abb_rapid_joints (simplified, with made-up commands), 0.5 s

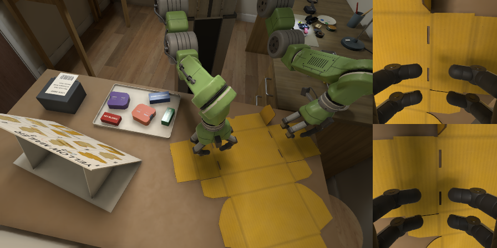R joints -1 0 59 54 131 148 35, 536 -144 84, -2 17 -99, 0 99 17, 29, tips 19 -22 131, 18 23 131, -18 23 131, -18 -23 131. L joints -1 4 49 63 124 156 29, 535 147 84, -2 -17 -99, 0 99 -17, 29, tips 18 22 131, 18 -22 131, -18 -23 131, -18 22 131. Torso joints 708. Base. Camera 802 -322 642, -54 17 -82, 21 98 6
T_ROB_R: MoveAbsJ [-1.3,-0.2,58.9,53.8,130.6,147.9,35.0], v10, fine, tool0;
T_ROB_R: g_MoveTo 29.0;
T_ROB_R: Set_thumb [18.5,-22.4,130.9];
T_ROB_R: Set_index [18.4,22.6,130.5];
T_ROB_R: Set_middle [-18.4,22.6,130.5];
T_ROB_R: Set_ring [-18.4,-22.6,131.0];
T_ROB_L: MoveAbsJ [-1.0,3.5,49.1,62.9,123.6,156.3,28.6], v10, fine, tool0;
T_ROB_L: g_MoveTo 28.6;
T_ROB_L: Set_thumb [18.4,22.5,130.8];
T_ROB_L: Set_index [18.4,-22.2,130.7];
T_ROB_L: Set_middle [-18.4,-22.8,130.8];
T_ROB_L: Set_ring [-18.4,22.5,130.6];
Set_torso [708.0];
Set_base [0.0,0.0,0.0];

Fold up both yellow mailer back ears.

T_ROB_R: MoveAbsJ [3.1,29.1,31.0,40.7,144.9,125.9,44.3], v300, fine, tool0;
T_ROB_R: g_MoveTo 24.9;
T_ROB_R: Set_thumb [18.5,-21.2,130.4];
T_ROB_R: Set_index [18.4,20.0,131.1];
T_ROB_R: Set_middle [-18.4,20.0,131.1];
T_ROB_R: Set_ring [-18.4,-20.8,130.2];
T_ROB_L: MoveAbsJ [3.4,32.3,20.7,50.6,141.9,130.5,41.5], v300, fine, tool0;
T_ROB_L: g_MoveTo 25.0;
T_ROB_L: Set_thumb [18.4,20.7,131.3];
T_ROB_L: Set_index [18.4,-20.8,130.3];
T_ROB_L: Set_middle [-18.4,-20.6,130.8];
T_ROB_L: Set_ring [-18.4,20.9,130.2];
Set_base [0.1,0.0,0.0];
